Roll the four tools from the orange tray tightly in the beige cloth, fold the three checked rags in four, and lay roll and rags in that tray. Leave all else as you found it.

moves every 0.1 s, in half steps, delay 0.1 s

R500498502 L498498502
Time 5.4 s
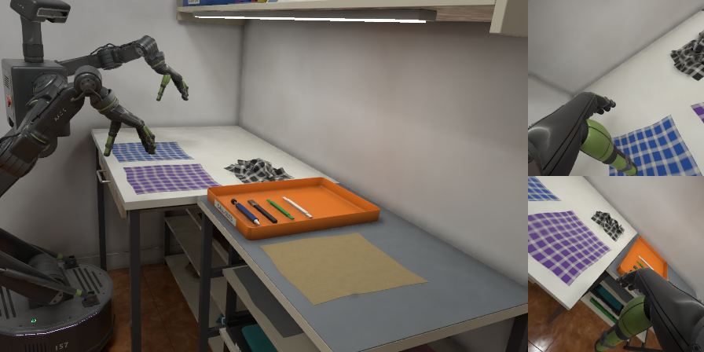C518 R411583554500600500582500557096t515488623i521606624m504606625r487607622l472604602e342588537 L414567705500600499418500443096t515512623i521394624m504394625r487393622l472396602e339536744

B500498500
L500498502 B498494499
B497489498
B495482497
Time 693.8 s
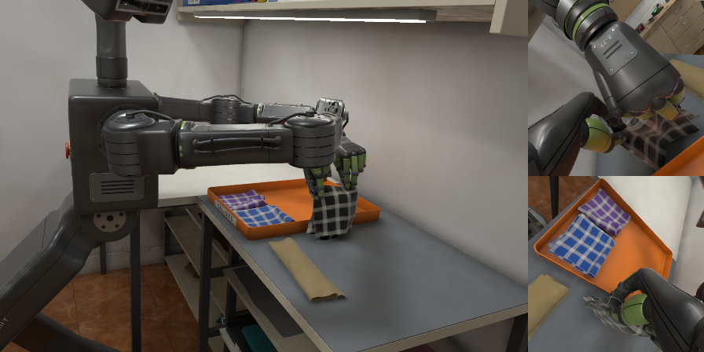C518 R541597528524593471468536587000t515537626i524552626m509552628r490543556l478542551e524542450 L565590536526591468470539587000t516465625i523451625m508450626r490457556l478458551e473560586

R480526547487498495500 L476532552487496495500
R481528541487496493500 L477532548487496495500
R481530539489496494500 L477534548488496497500e472532527
R481530539491496496500 L477534548488496497500e470526524
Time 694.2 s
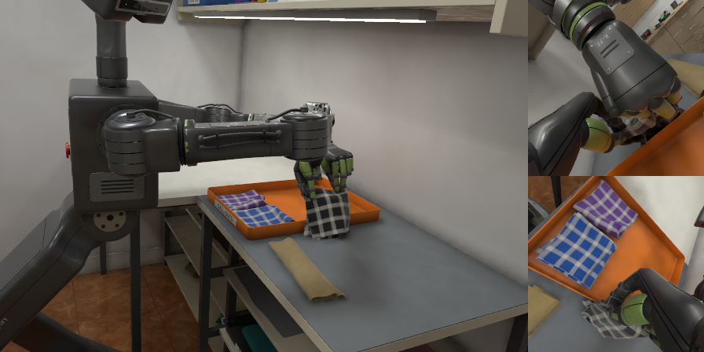C518 R537602537528589463468545583000t515537626i524552626m509552628r490543556l478542551e523543461 L561597546530587461469547583000t516465625i523451625m508450626r490457556l478458551e468567593

R483528539491494496500 L477532548489496496500
R481524539491494496500 L475532548489496496500
R481522541489496496500 L475532550491496496500
R481522541489496494500 L475530550491496496500
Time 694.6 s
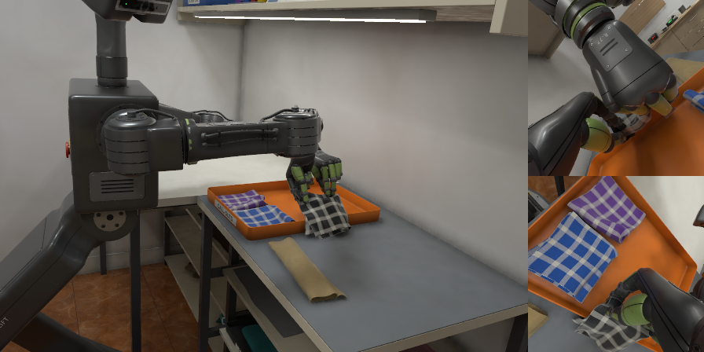C518 R534608546531585458466552578000t515537626i524552626m509552628r490543556l478542551e519545474 L556604557534583455468555577000t516465625i523451625m508450626r490457556l478458551e461573598

R479520542491496494500e470526563 L475528550491496496500
R476518544493496496500e466534560 L475526550493498496500e489512506
R476518546495498497500e460534563 L475524550493498496500e485516505
R477516548495498497500 L475522550495498497500e487524501
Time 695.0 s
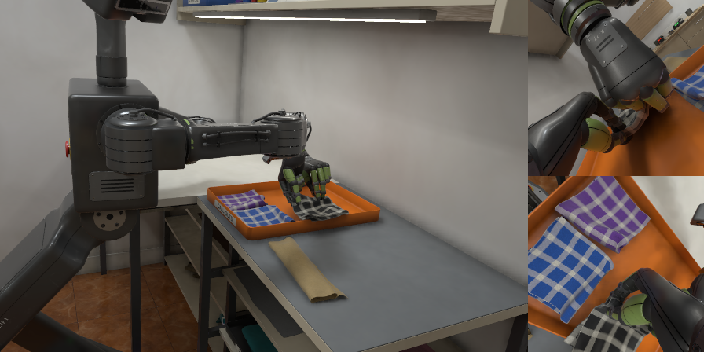C518 R529614556535580452466559573000t515537626i524552626m509552628r490543556l478542551e511552491 L551611569538578450468562572000t516465625i523451625m508450626r490457556l478458551e455579601

R478514546495498497500 L473520549494498499500
R479508542497500495500 L476512544494500499500
R483504531499500496500 L481510533
R488502516498498498500e467518530 L488506518
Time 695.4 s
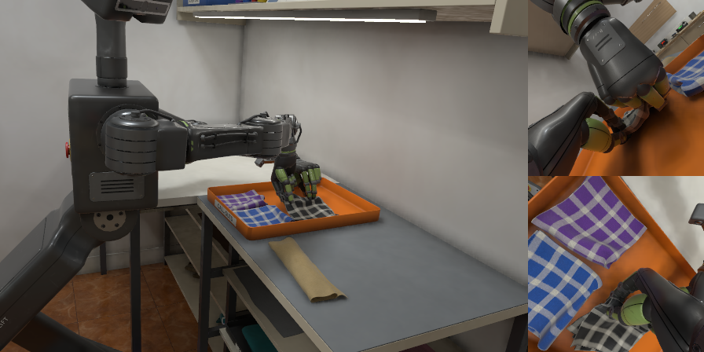C518 R524617566538578449467562571000t515537626i524552626m509552628r490543556l478542551e500555503 L546615580539575447468565569000t516465625i523451625m508450626r490457556l478458551e453582602

R493500503 L494500507500500500500
R497500497500500500500
hold
hold
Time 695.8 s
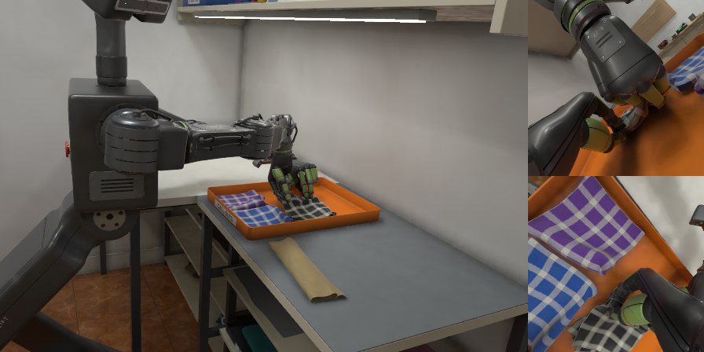C518 R523617568538577449467563570000t515537626i524552626m509552628r490543556l478542551e498557504 L545616582539575447469566569000t516465625i523451625m508450626r490457556l478458551e453582602

hold
hold
L499496496
R498496491 L501496494
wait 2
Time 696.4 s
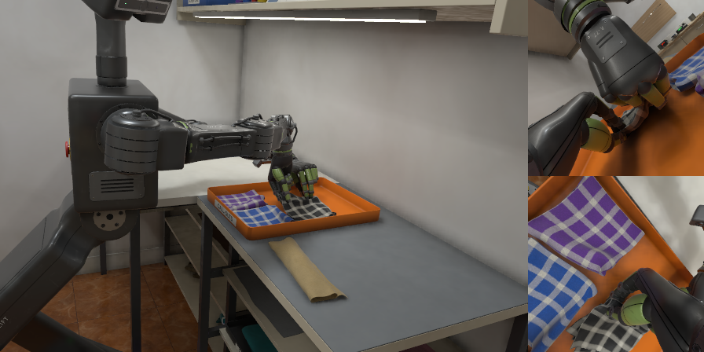C518 R523617568538577449467563570000t515537626i524552626m509552628r490543556l478542551e499557504 L545616582539575447469565569000t516465625i523451625m508450626r490457556l478458551e453582601

R498498498
hold
Rt502525491i497490496m496487493r500500501 Lt502476491i497510496m497509495
Rt501512495i499499499m498498496r500498502l501499503 Lt501488495i500498500m498499498r500501502l500500502
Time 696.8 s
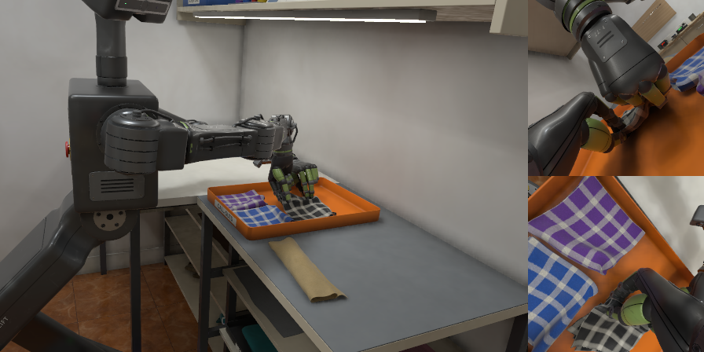C518 R523617568538577449467563570000t515537626i524552626m509552628r490543556l478542551e499557504 L545616582539575447469565569000t516465625i523451625m508450626r490457556l478458551e453581601

Rt500494498i500512500m499513499r500498506 Lt500504499i501487501m499486500r500502506l501503504
R498494498502500500500t500485499i500518500m500518498r500498509l501498507 L497494495502500500500t500512499i501480500m500480500r500502509l501502506
Rt500482499i500518499m499517498l500499504 L497494497t499516500i500480499m499481500l500501504
R497494497504500501500t500487500i500511499m499510499 L496494499502500500500t499511500i500487499m499489500l500500502
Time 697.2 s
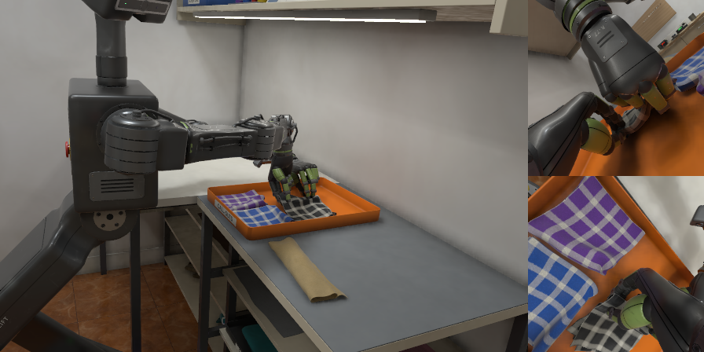C518 R523617568538577449467562571021t515530624i524565626m507565626r490540563l479540556e499556503 L545616582539575447468565569020t515471624i524437626m507435625r490460563l479461556e453581602

R497494497t500496500i500503500r500500502l500500502 L498494498504500501500t500504500m499496500r500500502l500500502
R499492496502500502500 L498494498
R498492498503500503500 L498492500504500501500m500501500
R496492501506500501500l500500501 L495492503504500501500i500501500l501500501
